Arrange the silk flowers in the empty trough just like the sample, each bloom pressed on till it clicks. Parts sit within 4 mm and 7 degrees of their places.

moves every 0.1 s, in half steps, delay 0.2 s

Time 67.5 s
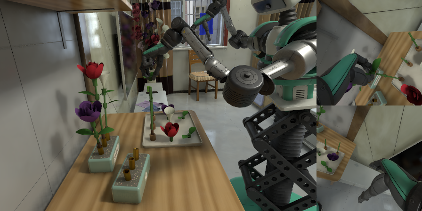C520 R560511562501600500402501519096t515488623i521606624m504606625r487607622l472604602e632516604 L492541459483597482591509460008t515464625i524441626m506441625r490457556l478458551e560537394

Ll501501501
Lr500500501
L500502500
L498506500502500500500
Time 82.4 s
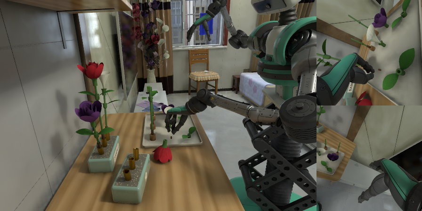C520 R560511562501600500402501519096t515488623i521606624m504606625r487607622l472604602e632516604 L514601455464593489566517427000t515460625i524450626m506442625r490460566l479461560e591553369

L500466500t500513500i500487500m500490500
L500454490504498499500t500517500i500483500m500485500
L498454475509496497500t500513500i499485500m500488500
L495464465517494495500i499491499
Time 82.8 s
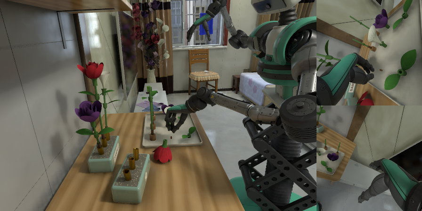C520 R560511562501600500402501519096t515488623i521606624m504606625r487607622l472604602e632516604 L514596455464593489566517427013t515467625i524440626m506438625r490460566l479461560e590551368

L494476461526490492500
L494484463532488491500
L495488465534486489500
L495490467534486489500
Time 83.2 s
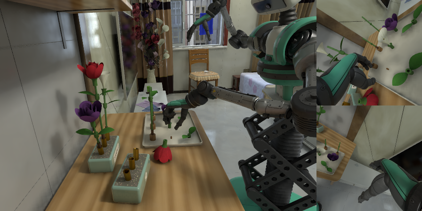C520 R560511562501600500402501519096t515488623i521606624m504606625r487607622l472604602e632516604 L513590449467595498570523432033t515477625i523429625m506429625r490460566l479461560e593544363

L495492467534486489500
L495492467536486489500
L497492467536486489500
L497494469534486489500
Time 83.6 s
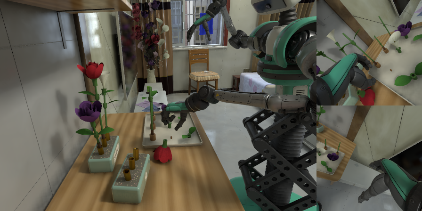C520 R560511562501600500402501519096t515488623i521606624m504606625r487607622l472604602e632516604 L512588442475594522579533448034t515477625i523428625m506429625r490460566l479461560e600534356

L497496467534486489500
L497498467534486489500
L497500467534488489500
L497500469534488489500
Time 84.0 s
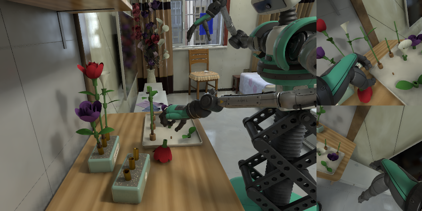C520 R560511562501600500402501519096t515488623i521606624m504606625r487607622l472604602e632516604 L512587437478589540585537464034t515477625i523428625m506429625r490460566l479461560e603528354

L495500467534486489500e511488496
L497500467534486489500e511494496
L499504467534486489500
L497502469534486489500
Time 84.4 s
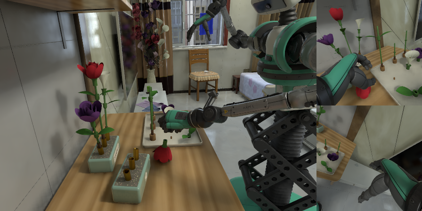C520 R560511562501600500402501519096t515488623i521606624m504606625r487607622l472604602e632516604 L511586430480576561592536484034t515477625i523428625m506429625r490460566l479461560e605523352

L497502469534486489500
L497504467534486489500
L497506467534486489500
L497506465532488491500
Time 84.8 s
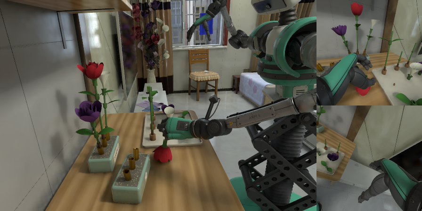C520 R560511562501600500402501519096t515488623i521606624m504606625r487607622l472604602e632516604 L510586424479563575595532500034t515477625i523428625m506429625r490460566l479461560e605522352

L498508463528490492500
L495516465519492493500
L494522475511494496500
L496520485
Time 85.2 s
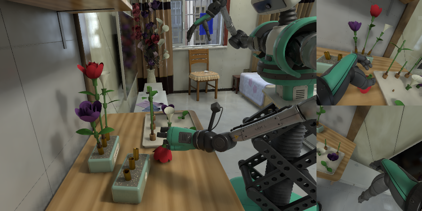C520 R560511562501600500402501519096t515488623i521606624m504606625r487607622l472604602e632516604 L510586417476546585596523515034t515477625i523428625m506429625r490460566l479461560e606523352

hold
hold
L500502502
L495508507
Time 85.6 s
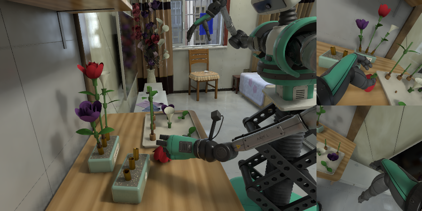C520 R560511562501600500402501519096t515488623i521606624m504606625r487607622l472604602e632516604 L509590414475542587596521518034t515477625i523428625m506429625r490460566l479461560e607528352

L490516513502500498500
L487522516
L487524518502500498500
L488520522500500498500
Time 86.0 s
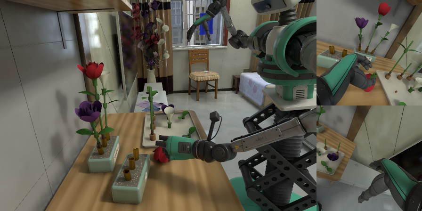C520 R560511562501600500402501519096t515488623i521606624m504606625r487607622l472604602e632516604 L507592415475542587596520518034t515477625i523428625m506429625r490460566l479461560e608534354

L490514525
L492510525
L495508521
L498506512
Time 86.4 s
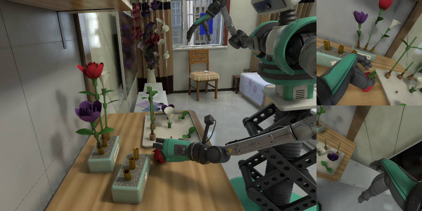C520 R560511562501600500402501519096t515488623i521606624m504606625r487607622l472604602e632516604 L505596420476542588597519518034t515477625i523428625m506429625r490460566l479461560e607539356

L499502504
hold
L500500500
Lt500495500i500502500m500503500
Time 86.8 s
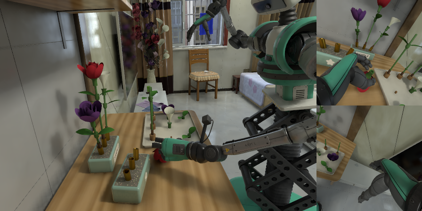C520 R560511562501600500402501519096t515488623i521606624m504606625r487607622l472604602e632516604 L504597422475542588597519518034t515477625i523428625m506429625r490460566l479461560e606542357

Lt500493500i500504500m500505500
Lt500493499m500505500
Lt500494499i500504500m500505500
Lt500495500i500504500m500505500
Lt500497500i500504500m500505500
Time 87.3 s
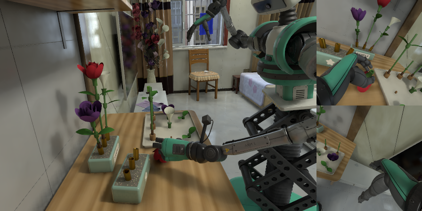C520 R560511562501600500402501519096t515488623i521606624m504606625r487607622l472604602e632516604 L504597423475542588597519518021t515470624i523432625m506434625r490460566l479461560e606542357

Lt500497500i500504500m500505500
Lt500501500i500504500m500501500
Li500504500
Li500504500
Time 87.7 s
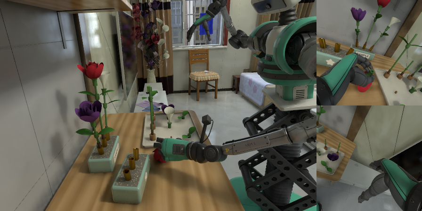C520 R560511562501600500402501519096t515488623i521606624m504606625r487607622l472604602e632516604 L504597423475542588597519518015t515468625i523437625m506438626r490460566l479461560e606542357

Li500504500
Li500504500
Lt500499500i500505500
Li500501500m500501500
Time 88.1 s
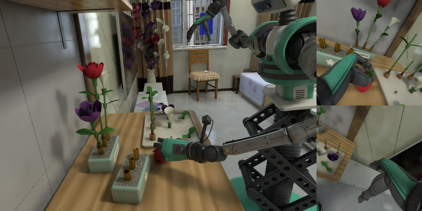C520 R560511562501600500402501519096t515488623i521606624m504606625r487607622l472604602e632516604 L504597422475542588597519518014t515469625i523441625m506438626r490460566l479461560e606542357

Lt500494498i500501499m500503499r500500499l500500499
Lr500500497l500500498
Lt500494499i500502499m500503499l501500497
Li499503499r500500497
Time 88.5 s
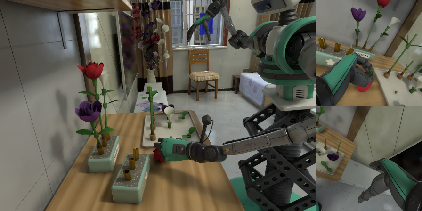C520 R560511562501600500402501519096t515488623i521606624m504606625r487607622l472604602e632516604 L504597422475542587597519518012t515467624i524442625m506439626r490460565l479461559e606542357

Lt501494499i499504499m500504499r500500497l501499498
Ll500499498
Lr500499497
Lt500493498l500500498
Ll500499498
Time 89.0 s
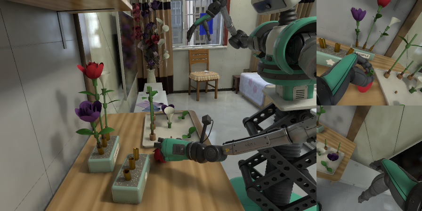C520 R560511562501600500402501519096t515488623i521606624m504606625r487607622l472604602e632516604 L504597422475542587597519518011t515467624i523443625m507440626r490459560l479460555e606542357

L500496500m499504498r500499498
L502478498l500499499
L504462499496500499500
L511460498486500498500t501492498r499499499l500500499
L517468497476502498500
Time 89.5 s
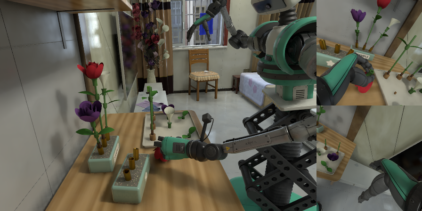C520 R560511562501600500402501519096t515488623i521606624m504606625r487607622l472604602e632516604 L505593422475543587597519518011t515467624i523443625m506440625r490458558l479459553e607539355

L520478499468502497500t501491498i499504499r499499499l500499499
L518484501462502496500r500499499l500499499
L516490502462502496500
L514490500462504496500t500492497r500499499
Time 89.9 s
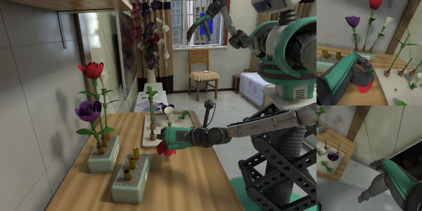C520 R560511562501600500402501519096t515488623i521606624m504606625r487607622l472604602e632516604 L508589421477558578597520514010t516467624i523443625m506440625r490458557l478458552e609531353

L514492500462502496500
L514494500462502496500
L514496500462502496500
L514500500462502496500
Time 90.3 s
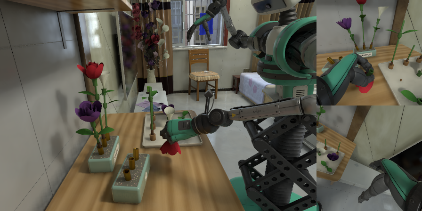C520 R560511562501600500402501519096t515488623i521606624m504606625r487607622l472604602e632516604 L511589421480578559598520507010t515466624i523443625m506440625r490457556l478458551e611527352

L512502502462502496500e480478501
L512506502462502496500
L512506502460502496500
L510508502460502498500
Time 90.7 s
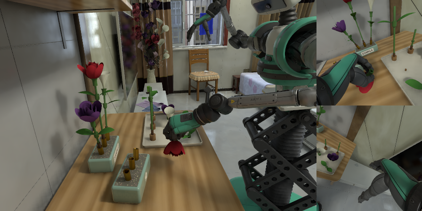C520 R560511562501600500402501519096t515488623i521606624m504606625r487607622l472604602e632516604 L514590420484593533598518499010t515466624i523443625m506440625r490457556l478458551e609524352

L508510503462502498500
L507512505462502496500
L505512505462500496500
L505512505462500496500t499493498l500500499
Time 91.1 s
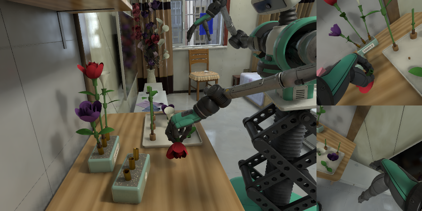C520 R560511562501600500402501519096t515488623i521606624m504606625r487607622l472604602e632516604 L516592419486599509599515494010t515466624i523443625m506440625r490457556l478458551e599513354

L505514507462502496500
L505514507460502496500
L505514507460502496500
L503514505462502496500
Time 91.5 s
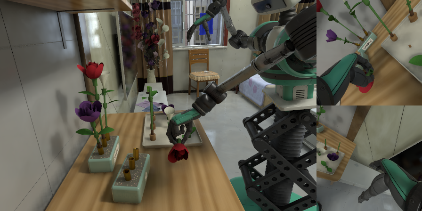C520 R560511562501600500402501519096t515488623i521606624m504606625r487607622l472604602e632516604 L517595419488598482599510489010t515466624i523443625m506440625r490456556l478458551e584500364

L503516505462502496500
L503516507462502496500
L503518507462500496500e446508574
L501520506462500496500e454524558
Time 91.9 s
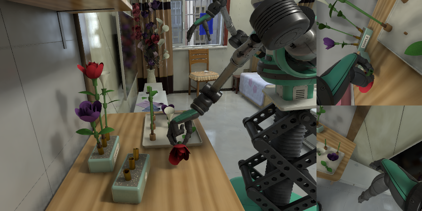C520 R560511562501600500402501519096t515488623i521606624m504606625r487607622l472604602e632516604 L518598419491589456599503486010t515466624i523443625m506440625r490456556l478458551e570495378

Re498502500 L503522505464502496500e461534553
L504524503466502497500e468536546
Re500498500 L502528502476502498500e475532541
L502528500486500498500e480520537
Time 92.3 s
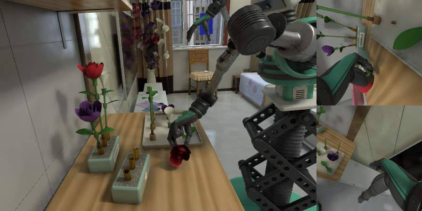C520 R560511562501600500402501519096t515488623i521606624m504606625r487607622l472604602e632516604 L519602420492575434599497485010t515466624i523443625m506440625r490456556l478458551e560499391

L502520498e488512524
hold
hold
hold
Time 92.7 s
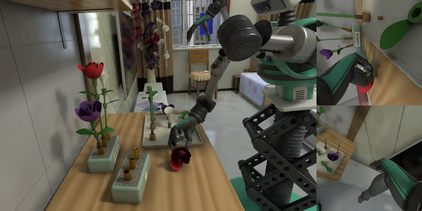C520 R560511562501600500402501519096t515488623i521606624m504606625r487607622l472604602e631516604 L519607419493568427599494485010t515466624i523443625m506440625r490456556l478458551e556504398

hold
L500500500
hold
hold
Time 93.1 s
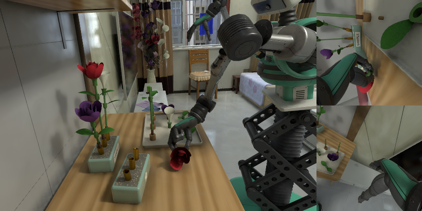C520 R560511562501600500402501519096t515488623i521606624m504606625r487607622l472604602e632516604 L519606419493568427599494485010t515466624i523443625m506440625r490456556l478458551e556504398

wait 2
L500500498
L499500494i500505498
L500502490
L500502488
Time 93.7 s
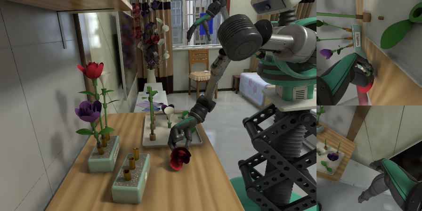C520 R560511562501600500402501519096t515488623i521606624m504606625r487607622l472604602e632516604 L519607419493568427599494485010t515466624i523443625m506440625r490456556l478458551e556504398

L502504488
L502506490
L501508492
L499508494e499502504
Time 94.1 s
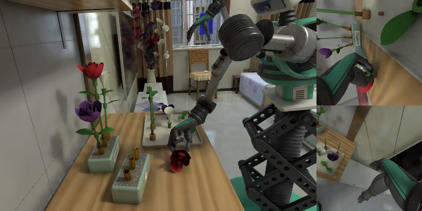C520 R560511562501600500402501519096t515488623i521606624m504606625r487607622l472604602e632516604 L519607417493569428599494485010t514467624i524444625m506440625r490456556l478458551e557504396

L499508494e496496512
L501508494
L503510496
hold
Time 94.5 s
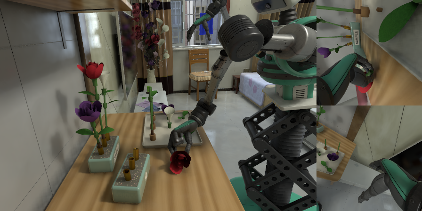C520 R560511562501600500402501519096t515488623i521606624m504606625r487607622l472604602e632517604 L519609415493568427599494485010t514467624i524444625m506440625r490456556l478458551e556504398

hold
hold
Lt501492498
hold
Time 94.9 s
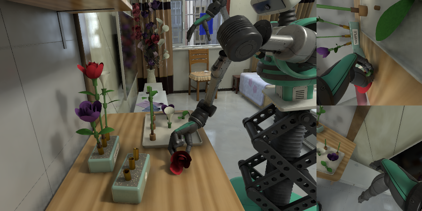C520 R560511562501600500402501519096t515488623i521606624m504606625r487607622l472604602e632516604 L519610415493568427599494485010t514467624i524444625m506440625r490456556l478458551e556504398

Lt501496499i499502499m500502499
Lt499500500i500501500m500500501
Lt500501500i500499500m500499500
Lt499502500i500498500m500498500
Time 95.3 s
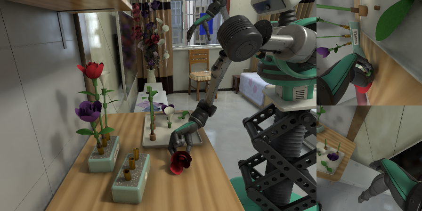C520 R560511562501600500402501519096t515488623i521606624m504606625r487607622l472604602e632516604 L519610415493568427599494485010t515467624i524444625m506440625r490456556l478458551e556504398

Lt500502500i500498500m500497500
Lt500503500i500497500m500497500
Lt500508500i500489500m500492500r500502503l501501503
Lt500508500i500487500m500491500r500501503
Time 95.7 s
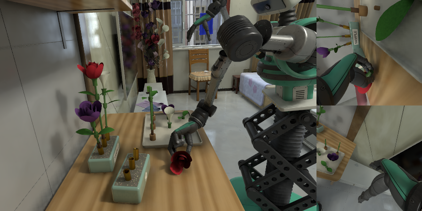C520 R560511562501600500402501519096t515488623i521606624m504606625r487607622l472604602e632516604 L519610415493568427599494485015t514470624i524441625m506437625r490456556l478458551e556504398

Lr500502506l501502506
Lr500500504l500501504
Lt501501500r500500503l500500503
Lt501501500r500500502l500500502
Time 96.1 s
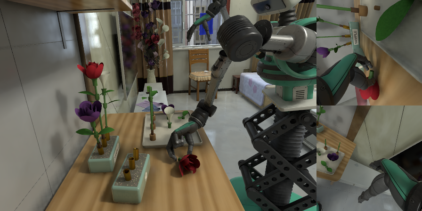C520 R560511562501600500402501519096t515488623i521606624m504606625r487607622l472604602e632516604 L519610415493569427599494485034t514478624i524429625m506428625r490458561l478460555e556504398

Lr500500502
hold
Lr500501501l501500501
Lr500501501
hold
Lr500501501l500501501
L502498502
L502486511e503498494
L503470519e506496485
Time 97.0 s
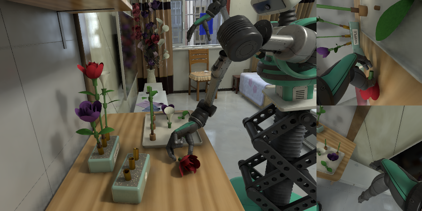C520 R560511562501600500402501519096t515488623i521606624m504606625r487607622l472604602e632516604 L519610415493569427599494485035t515478624i524428625m506428625r490459565l479460559e556504398

L504454515e515492466
L504444503e521490457
Re502498500 L502436490e528476454
L503438482
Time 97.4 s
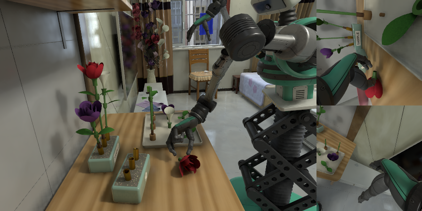C520 R560511562501600500402501519096t515488623i521606624m504606625r487607622l472604602e632516604 L520603418493569428599494485035t515479624i524428625m506428625r490460566l478461559e559502392

L499430480
L503440478
L501450482
L500462488
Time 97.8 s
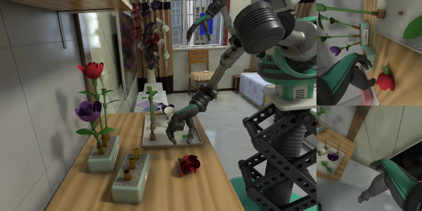C520 R560511562501600500402501519096t515488623i521606624m504606625r487607622l472604602e632516604 L520589415492569428599495485036t515479624i524428625m506428625r490460566l478461559e566496383

L499480494
L500492498
hold
hold
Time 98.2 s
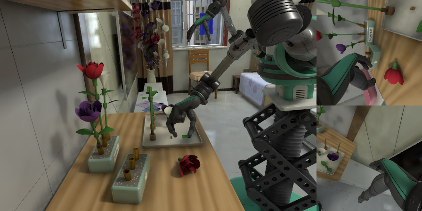C520 R560511562501600500402501519096t515488623i521606624m504606625r487607622l472604602e632516604 L520583412492569428599495485036t515479624i524428625m506428625r490460566l478461559e569493380

hold
L500500498
L501500496502498498500
L503502492505496497500
L504502488507496495500
L505502483509494495500e521514469
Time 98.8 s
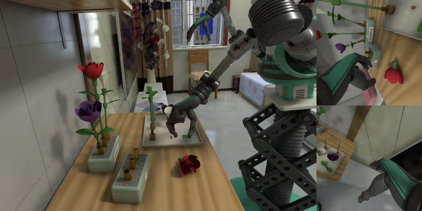C520 R560511562501600500402501519096t515488623i521606624m504606625r487607622l472604602e632516604 L520583412494569428599494486036t515479624i524428625m506428625r490460566l478461559e569493380

L507504479513492494500e529520460
L510506477515490492500e533522457
L510504477520490491500e539522456
L512506476522490491500e546530451
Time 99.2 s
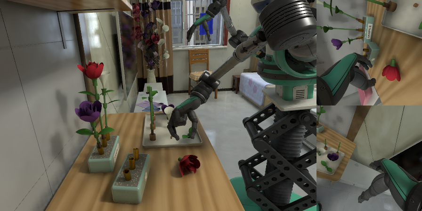C520 R560511562501600500402501519096t515488623i521606624m504606625r487607622l472604602e632516604 L521584409500575434599491490036t515479624i524428625m506428625r490460566l478461559e573496374

L514506476524490492500e553534450
L516508476528490492500e558538452
L516508478530488493500e562544453
L515508480533488495500
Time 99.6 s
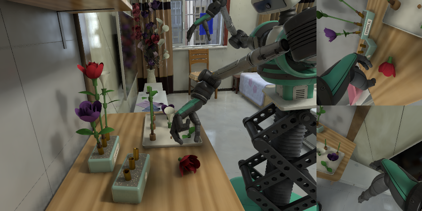C520 R560511562501600500402501519096t515488623i521606624m504606625r487607622l472604602e632516604 L524585404510584447599486495036t515479624i524428625m506428625r490460566l478461559e583502364

L515506480535488497500
L517506484536490500500
L516504486540490502500
L514502488542490505500
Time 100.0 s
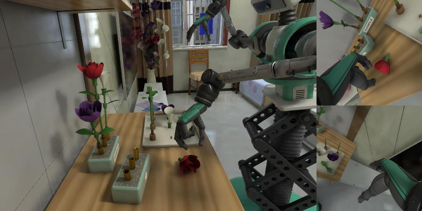C520 R560511562501600500402501519096t515488623i521606624m504606625r487607622l472604602e632516604 L528587401516595473599483500036t515479624i524428625m506428625r490460566l478461559e601515353

L512500490541490507500
L511500492541490511500
L509498491540488514500
L509496491540488516500e585580526
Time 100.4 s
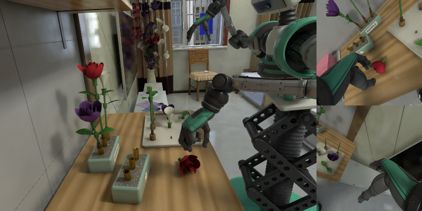C520 R560511562501600500402501519096t515488623i521606624m504606625r487607622l472604602e632516604 L530588400514599500599486502036t515479624i524428625m506428625r490460566l478461559e615528351

L507494491540488518500e581584537
L507492491537486520500e575582548
L508492489535484522500e570576556
L508492489533484521500e565572563
